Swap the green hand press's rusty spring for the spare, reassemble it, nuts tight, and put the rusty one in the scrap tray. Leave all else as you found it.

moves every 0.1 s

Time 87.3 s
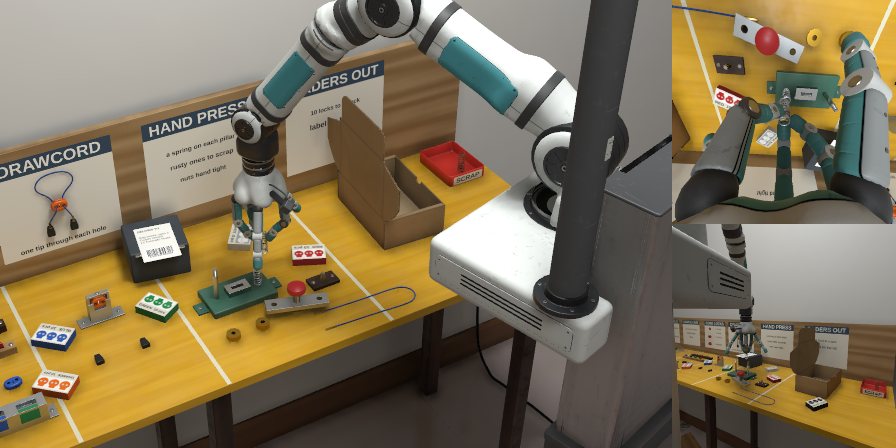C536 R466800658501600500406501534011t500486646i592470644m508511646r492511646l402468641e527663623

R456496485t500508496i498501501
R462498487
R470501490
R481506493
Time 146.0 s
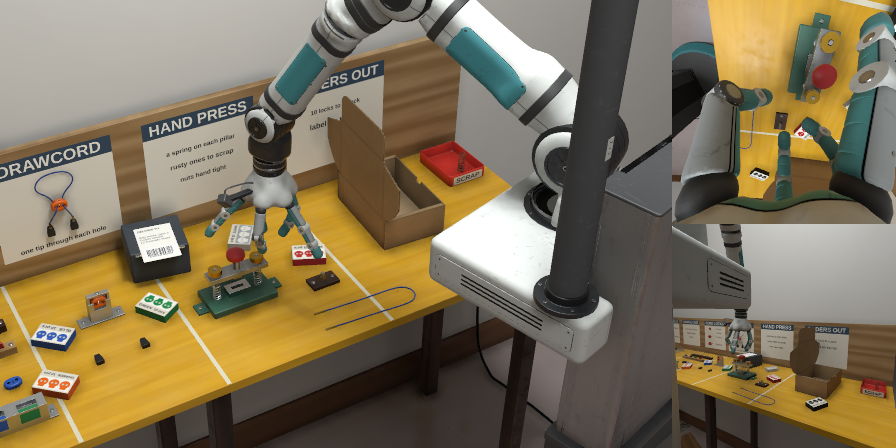C536 R473794648496600499526502597055t500463646i606466635m520528647r480528647l393465634e532654619

R517479472501499497500t500488500i508497494m508511500r492510500l493498494
R516482475501499497500t500490500m507510500r493509500
R513485479i503499498
R510488484500499498500t500498500l498499498
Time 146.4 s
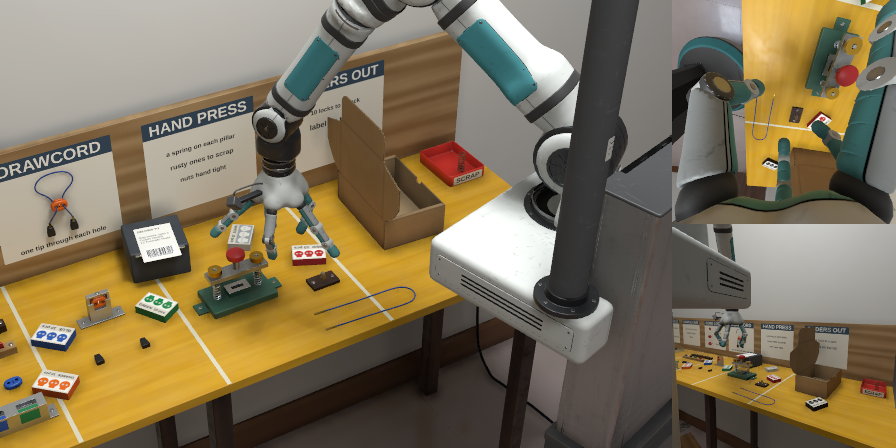C536 R479787638499600500524500597079t500451646i613463629m528538647r472538647l388464630e536645612

R507493491m501501500
R503497497500500500500
R501499500
hold
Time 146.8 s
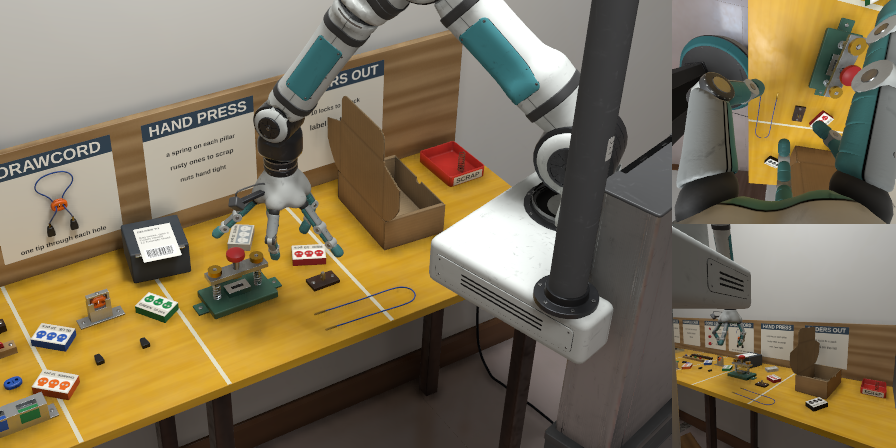C536 R480786637500600500524500597080t500451646i613463629m528539647r472539647l387463629e537643610

hold
hold
hold
hold
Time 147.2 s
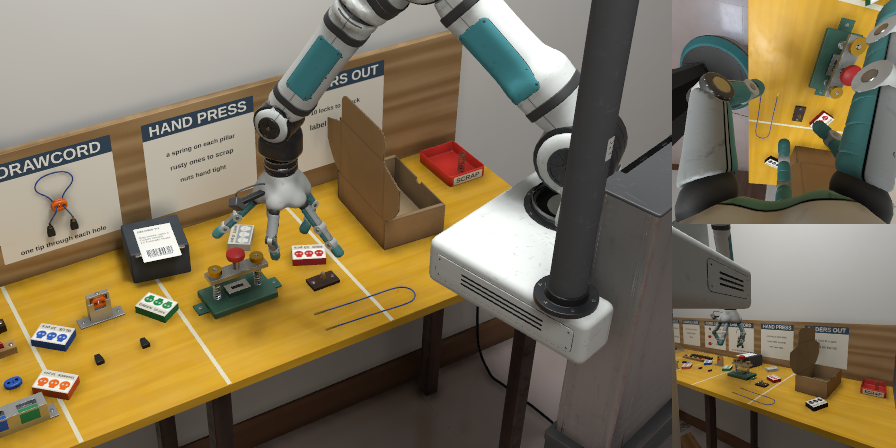C536 R480786637500600500524500597080t500451646i613463629m528539647r472539647l387463629e537643610

hold
hold
hold
hold
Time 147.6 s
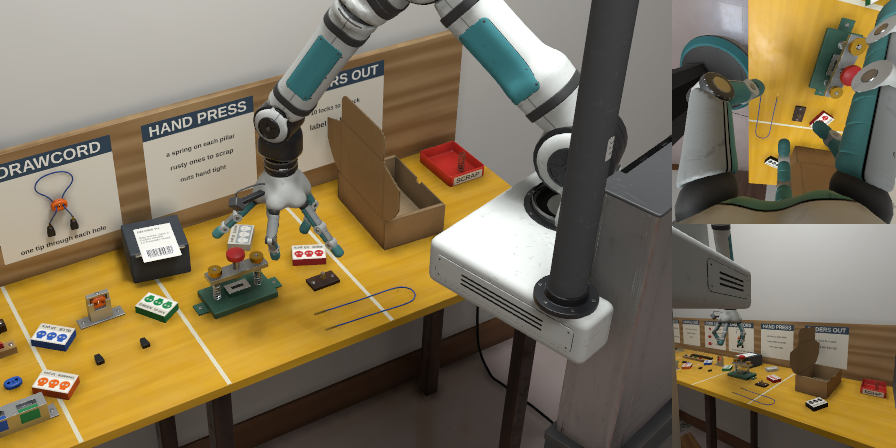C536 R480786637500600500524500597080t500451646i613463629m528539647r472539647l387463629e537643610

done
